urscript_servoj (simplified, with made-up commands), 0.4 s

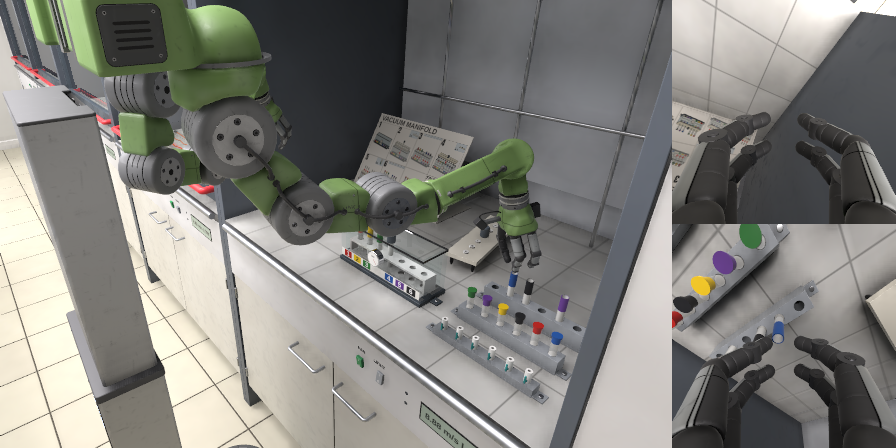R joints 10 34 33 36 140 109 75, 697 -328 136, 21 -12 -97, 51 86 0, 23, tips 19 -20 147, 18 19 147, -18 19 147, -18 -19 147. L joints 30 -8 70 72 126 141 35, 510 442 267, 37 21 -91, -50 87 -1, 29, tips 18 22 147, 18 -23 146, -18 -22 146, -18 22 146. Torso joints 832. Base. Camera -170 -800 695, 53 72 -46, 80 -60 -1
right: servoj([0.1747, 0.6000, 0.5749, 0.6241, 2.4441, 1.9023, 1.3082])
right: rq_move(208)
right: set_thumb([0.019, -0.020, 0.147])
right: set_index([0.018, 0.019, 0.147])
right: set_middle([-0.018, 0.019, 0.147])
right: set_ring([-0.018, -0.019, 0.147])
left: servoj([0.5257, -0.1396, 1.2303, 1.2615, 2.1971, 2.4624, 0.6160])
left: rq_move(196)
left: set_thumb([0.018, 0.022, 0.147])
left: set_index([0.018, -0.023, 0.146])
left: set_middle([-0.018, -0.022, 0.146])
left: set_ring([-0.018, 0.022, 0.146])
set_torso([0.832])
set_base([0.000, 0.000, 0.0000])

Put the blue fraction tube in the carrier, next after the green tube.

right: servoj([0.2007, 0.6493, 0.5304, 0.5895, 2.4888, 1.8650, 1.2626])
right: set_index([0.018, 0.020, 0.147])
left: servoj([0.5256, -0.1402, 1.2314, 1.2612, 2.1958, 2.4632, 0.6155])
set_base([0.000, 0.000, -0.0001])
